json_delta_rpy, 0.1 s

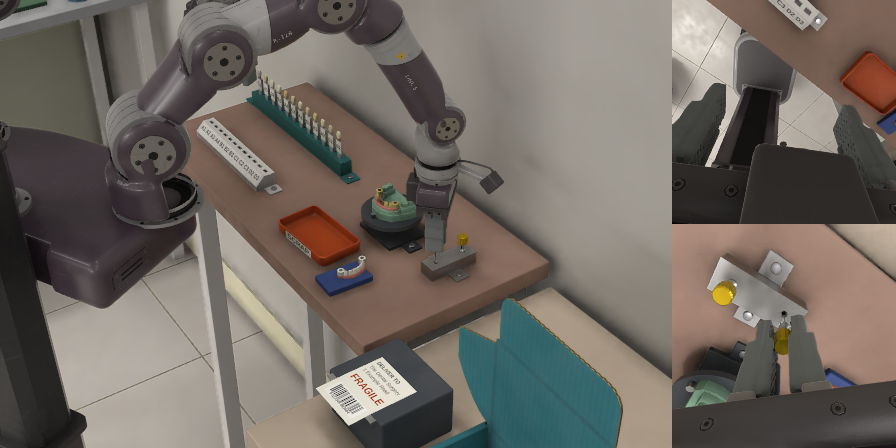R 366 -484 67, -1 0 -100, -96 -27 0, 14. L 409 -62 254, 0 0 -100, 0 -100 0, 94. Base. Camera -865 -1059 1061, 69 43 -58, 50 -86 -4

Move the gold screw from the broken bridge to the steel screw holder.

{"right": {"position": {"x": 0.1, "y": -0.1, "z": -5.8}, "grip": 0.00}}
